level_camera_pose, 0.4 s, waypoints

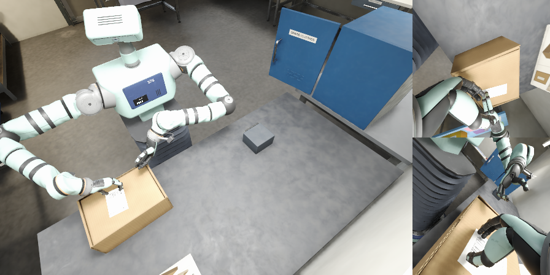R -453 788 347, 0 100 0, 89 0 45, 40, tips 12 13 104, 18 66 105, 3 66 106. L -324 695 415, -55 -3 -84, 23 -97 -11, 43, tips 12 -12 104, 18 -67 105, 4 -67 105. Base. Camera 925, -6 79 61, 100 7 0
R387697337500600500589500545040t500500500i500500500m500500500 L419674354445497416523403489043t500500500i500500500m500500500 B500500500

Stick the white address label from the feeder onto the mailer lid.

R385689336500600500589500545046t500497500i500503500m500502500 L428671355453493412542410485050t500505500i500495500m500495500
